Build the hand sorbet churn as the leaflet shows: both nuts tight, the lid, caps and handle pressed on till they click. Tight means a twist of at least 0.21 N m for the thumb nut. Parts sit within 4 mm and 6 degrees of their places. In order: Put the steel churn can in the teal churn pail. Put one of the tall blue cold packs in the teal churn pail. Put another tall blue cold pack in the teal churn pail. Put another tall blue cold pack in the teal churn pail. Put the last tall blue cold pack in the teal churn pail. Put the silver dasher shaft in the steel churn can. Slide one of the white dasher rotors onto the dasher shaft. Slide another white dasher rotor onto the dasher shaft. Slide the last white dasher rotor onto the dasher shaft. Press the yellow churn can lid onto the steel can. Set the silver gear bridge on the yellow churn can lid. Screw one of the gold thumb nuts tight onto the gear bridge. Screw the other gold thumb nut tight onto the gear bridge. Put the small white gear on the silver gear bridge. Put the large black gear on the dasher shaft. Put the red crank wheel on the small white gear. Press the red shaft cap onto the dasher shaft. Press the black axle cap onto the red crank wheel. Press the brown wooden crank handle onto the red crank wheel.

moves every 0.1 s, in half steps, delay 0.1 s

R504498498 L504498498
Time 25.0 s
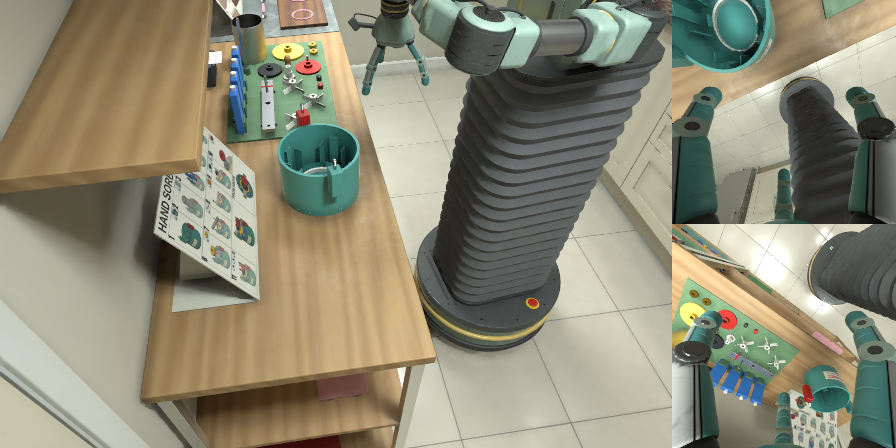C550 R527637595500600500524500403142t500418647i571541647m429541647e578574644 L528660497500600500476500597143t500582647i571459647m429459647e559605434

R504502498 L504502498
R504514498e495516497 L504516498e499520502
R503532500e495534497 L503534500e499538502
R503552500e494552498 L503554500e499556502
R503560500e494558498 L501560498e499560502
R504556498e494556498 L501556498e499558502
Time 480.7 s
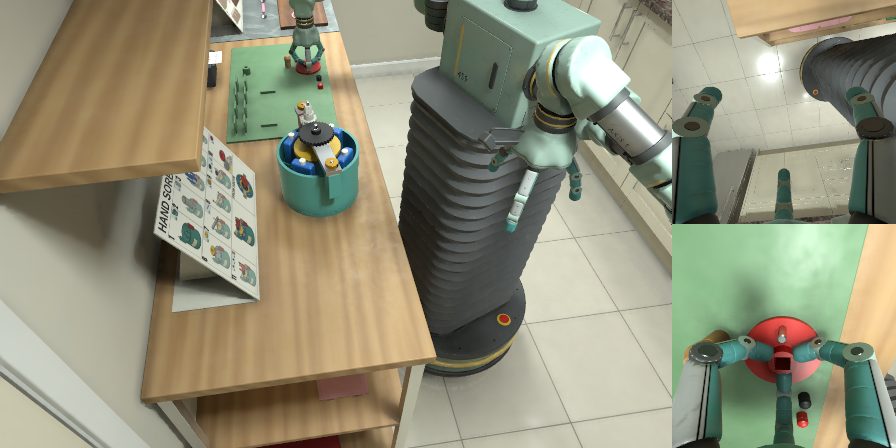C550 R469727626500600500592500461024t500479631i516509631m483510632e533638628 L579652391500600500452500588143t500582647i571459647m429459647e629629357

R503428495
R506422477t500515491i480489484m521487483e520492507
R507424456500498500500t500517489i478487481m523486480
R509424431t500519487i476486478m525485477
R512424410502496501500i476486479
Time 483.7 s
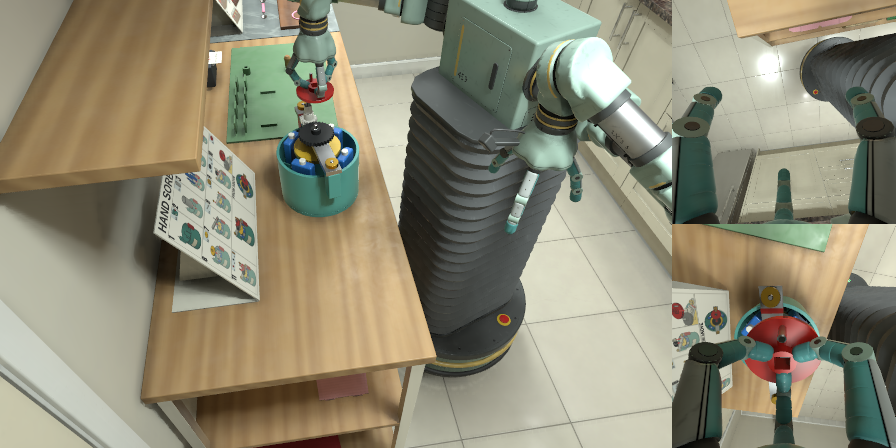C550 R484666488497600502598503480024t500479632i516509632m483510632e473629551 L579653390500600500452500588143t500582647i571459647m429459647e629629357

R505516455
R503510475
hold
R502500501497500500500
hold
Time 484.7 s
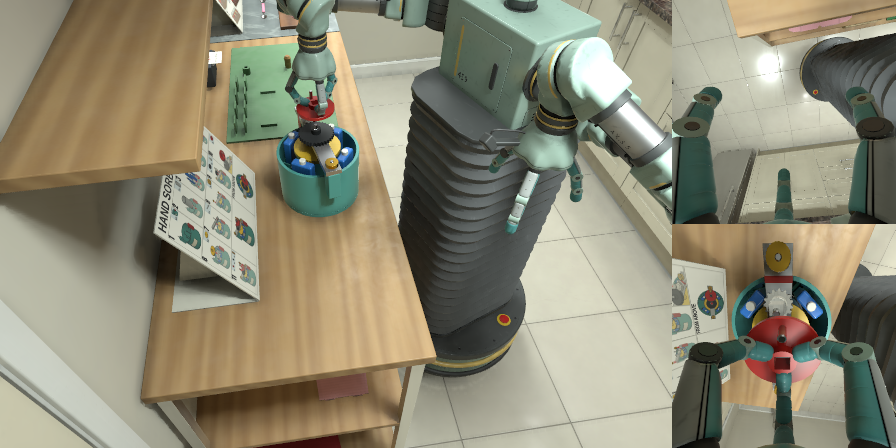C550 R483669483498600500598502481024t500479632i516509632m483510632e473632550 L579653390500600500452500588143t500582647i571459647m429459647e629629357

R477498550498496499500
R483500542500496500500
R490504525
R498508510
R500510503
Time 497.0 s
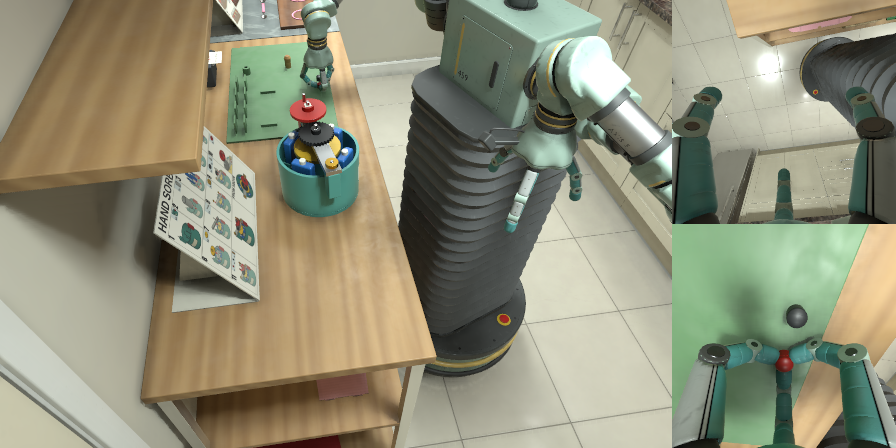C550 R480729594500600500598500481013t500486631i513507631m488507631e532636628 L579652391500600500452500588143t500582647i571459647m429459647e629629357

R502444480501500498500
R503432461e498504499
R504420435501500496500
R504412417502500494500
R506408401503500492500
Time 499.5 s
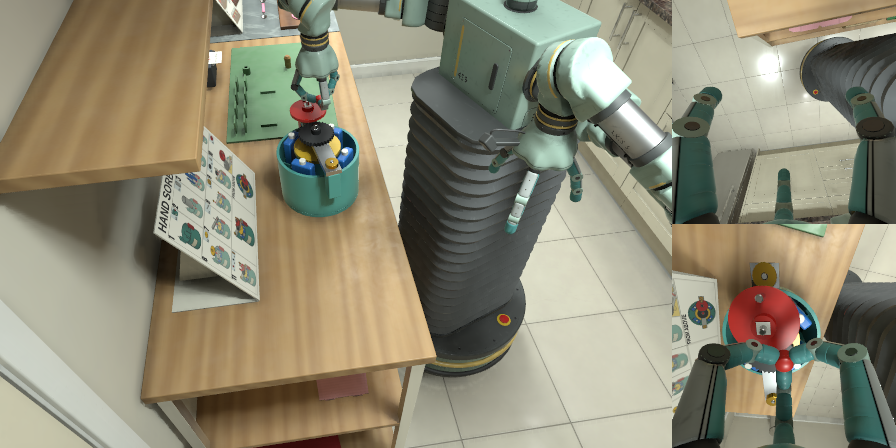C550 R486672482501600503598499481013t500486631i513507631m488507631e473633545 L579653390500600500452500588143t500582647i571459647m429459647e629629357

R491522454
R494512477497500500500
hold
hold
hold
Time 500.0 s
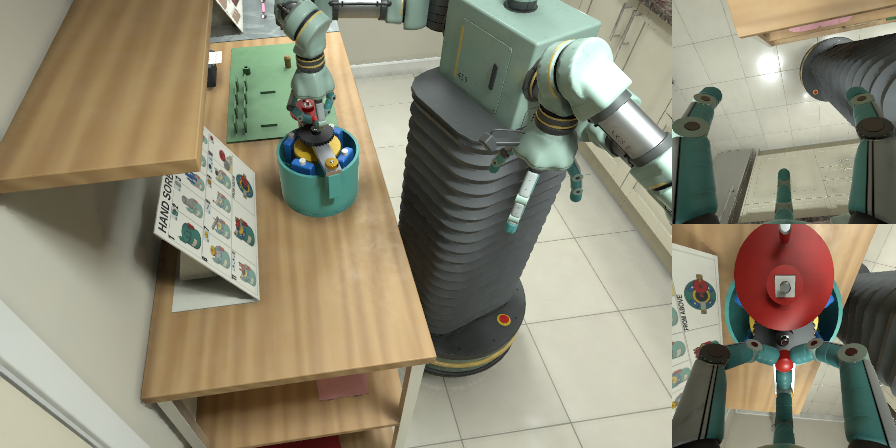C550 R484676473501600502598499481013t500486631i513507632m488507632e473635540 L579652390500600500452500588143t500582647i571459647m429459647e629629357

hold
hold
R501498506
hold
hold
R501498506
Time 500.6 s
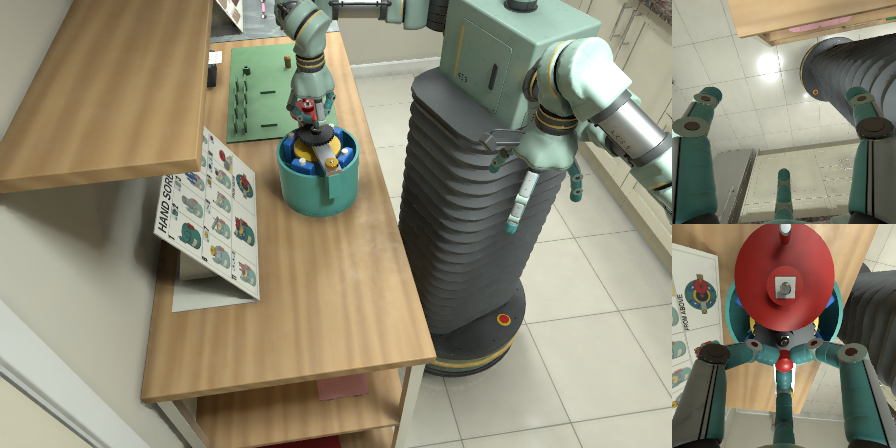C550 R484676474501600501598499481013t500486631i513507632m488507632e473635540 L579652390500600500452500588143t500582647i571459647m429459647e629629357

hold
hold
hold
R500504507499500502500
R499510512498500503500
R500512514
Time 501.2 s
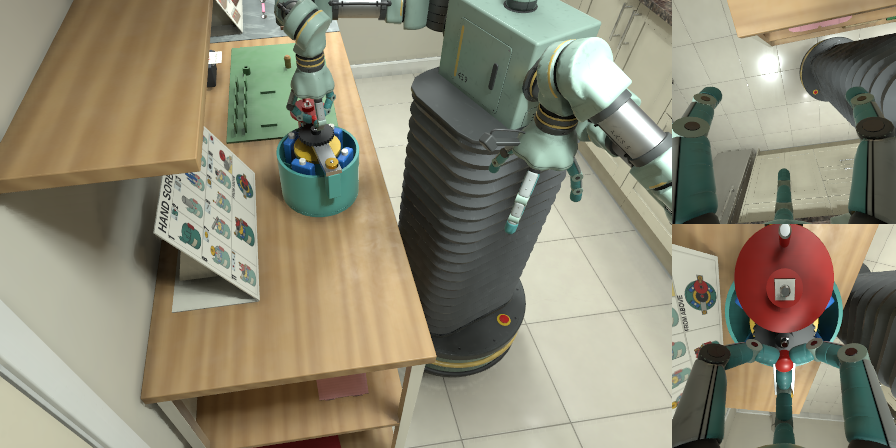C550 R484676474501600501598499481013t500486631i513507632m488507632e473636541 L579652390500600500452500588143t500582647i571459647m429459647e629629357

R501510513498500503500
R500508510
R501508506
R500506503
R500506503
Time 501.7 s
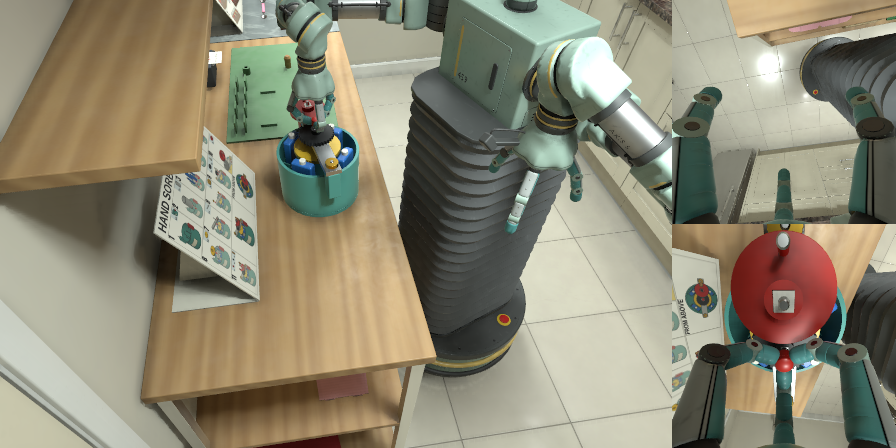C550 R484678476499600500598501481013t500486631i513507632m488507632e473638543 L579652390500600500452500588143t500582647i571459647m429459647e629629357

R500506503
R502506504
hold
hold
hold
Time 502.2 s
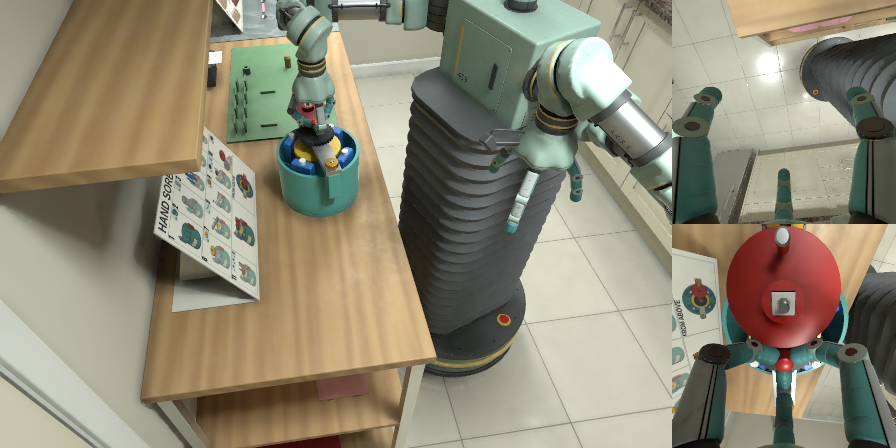C550 R484680476499600500598501481013t500486631i513507632m488507632e472639543 L579652390500600500452500588143t500582647i571459647m429459647e629629357

R500504503
R500508503
R500512503
R502512504
R502514504
R500512503
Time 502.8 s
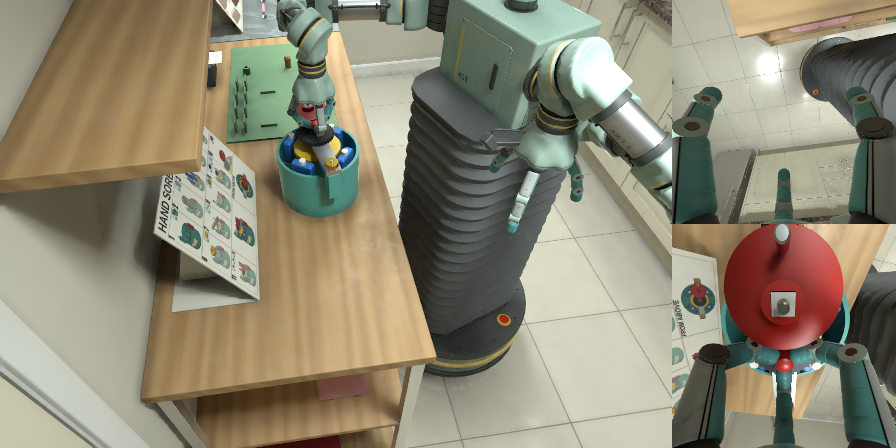C550 R484681476499600500598501481013t500486631i513507631m488507631e472640543 L579652390500600500452500588143t500582647i571459647m429459647e629629357

hold
hold
Rt500517487i474488476m525487475
R502510504t500512491i480491484m519490484
R502504504t500504498i493497497m507496497
R502498504t500499500i500500501m500500501
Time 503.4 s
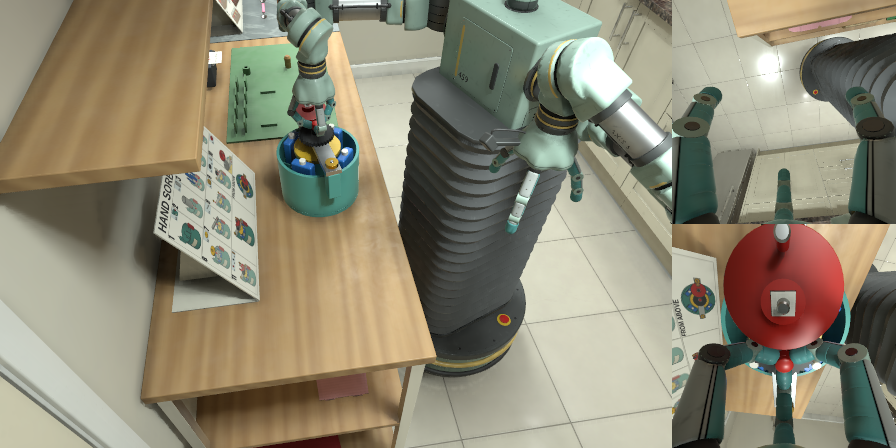C550 R484681476499600499598501481013t500486631i513507631m487507631e473640543 L579652390500600500452500588143t500582647i571459647m429459647e629629357

Rt500498500i502501500m498501500
R500496503t500497500i503502500m497502500
R502498504
R502494504t500498500
R502482504m498501500
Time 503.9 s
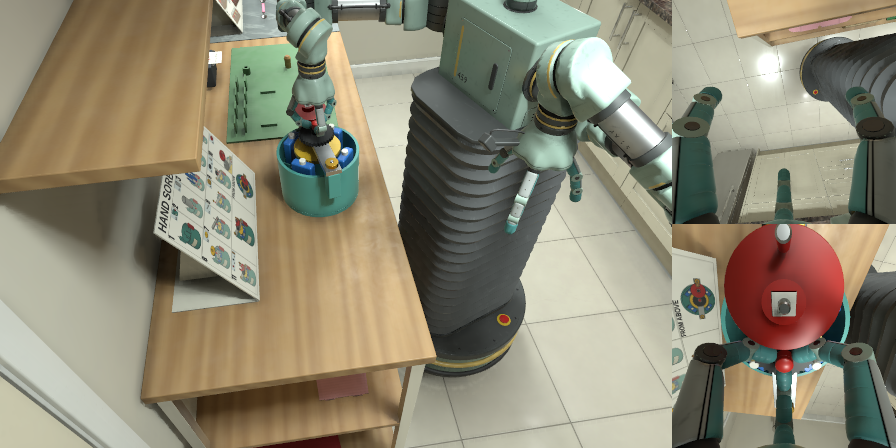C550 R484681476499600500598501481020t500482631i516509632m485509632e472639543 L579652390500600500452500588143t500582647i571459647m429459647e629629357

R503464502t500499501i501500501
R502446501t500499501
R501436506t500496501i503502501m497502501
R500442524500502500500
R499456550
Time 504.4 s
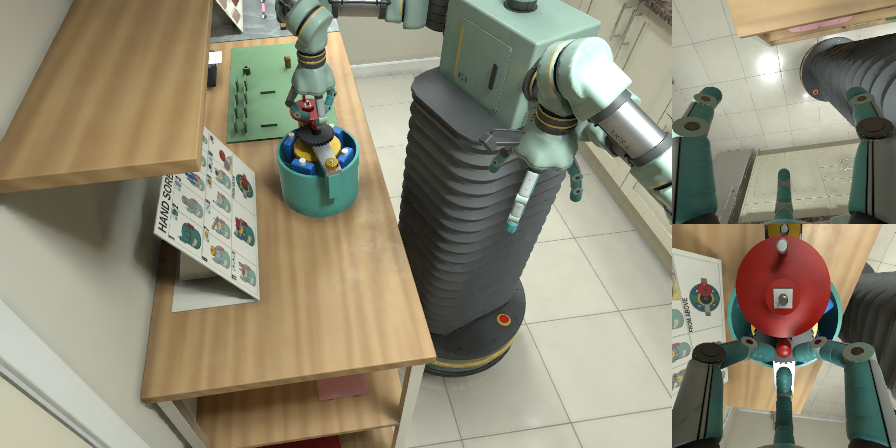C550 R484672476499600500598501481025t500479632i518510633m482510632e473632543 L579652390500600500452500588143t500582647i571459647m429459647e629629357

R498470579500504500500e506490568
R495480601500504500500e511500593
R495492619500504500500
R494506630502504501500
R495516636502504501500
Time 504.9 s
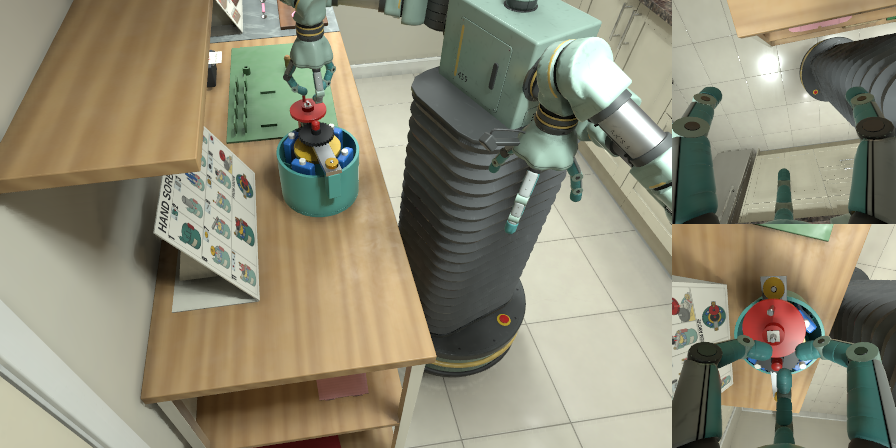C550 R482667492499600500598501478029t500477632i519511633m481511633e474631558 L579652390500600500452500588143t500582647i571459647m429459647e629629357

R495524636502506501500
R496532634500506500500
R497536633
R499540631501504498500
R498542628501504498500
